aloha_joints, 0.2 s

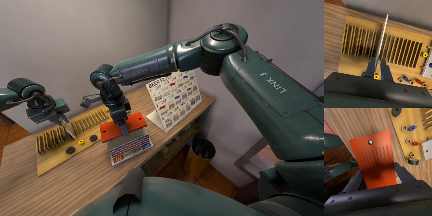R joints 108 -2 -109 82 -69 74 -28, 426 79 152, 0 0 -100, 96 27 0, 87. L joints 87 59 -91 92 -106 80 65, 537 367 115, 23 14 -96, 50 -86 -1, 16. Torso joints 418. Base. Camera 111 -18 503, 73 -16 -67, -21 -98 0
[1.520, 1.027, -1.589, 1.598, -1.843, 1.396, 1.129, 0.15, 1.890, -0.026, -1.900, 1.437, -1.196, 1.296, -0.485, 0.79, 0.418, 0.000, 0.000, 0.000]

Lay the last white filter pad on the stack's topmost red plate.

[1.486, 1.023, -1.598, 1.589, -1.863, 1.357, 1.136, 0.15, 1.874, -0.036, -1.913, 1.432, -1.207, 1.287, -0.481, 0.72, 0.418, 0.000, 0.000, 0.000]
